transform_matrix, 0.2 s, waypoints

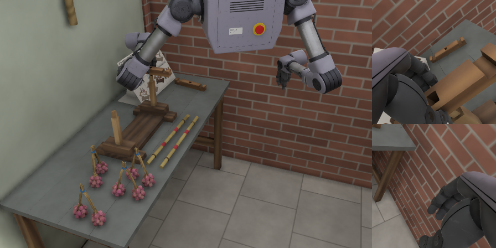R 280 -331 201, 0 0 -100, 100 0 0, 34, tips 15 22 124, 23 71 125, 5 71 125, -13 71 122, -33 72 109. L 421 353 296, -1 0 -100, -85 53 0, 30, tips 15 -23 124, 22 -69 126, 5 -69 125, -13 -68 122, -32 -66 109. Base. Camera -1333 380 1121, 82 -10 -56, -14 -99 -3
right matrix: -0.005 1.000 -0.002 0.280 1.000 0.005 0.000 -0.331 0.000 -0.002 -1.000 0.201; gripper: 0.034; thumb: 0.015 0.022 0.124; index: 0.023 0.071 0.125; middle: 0.005 0.071 0.125; ring: -0.013 0.071 0.122; little: -0.033 0.072 0.109
left matrix: -0.534 -0.846 -0.007 0.421 -0.846 0.534 -0.004 0.353 0.007 0.004 -1.000 0.296; gripper: 0.030; thumb: 0.015 -0.023 0.124; index: 0.022 -0.069 0.126; middle: 0.005 -0.069 0.125; ring: -0.013 -0.068 0.122; little: -0.032 -0.066 0.109
base: 0.000 0.000 0.000

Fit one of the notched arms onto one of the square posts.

right matrix: -0.004 1.000 -0.002 0.281 1.000 0.004 0.001 -0.330 0.001 -0.002 -1.000 0.201; index: 0.022 0.071 0.125
left matrix: -0.544 -0.839 -0.012 0.422 -0.839 0.544 -0.011 0.355 0.016 0.004 -1.000 0.291; gripper: 0.016; thumb: 0.017 -0.052 0.114; index: 0.021 -0.051 0.121; middle: 0.005 -0.061 0.123; ring: -0.013 -0.064 0.121; little: -0.032 -0.064 0.109
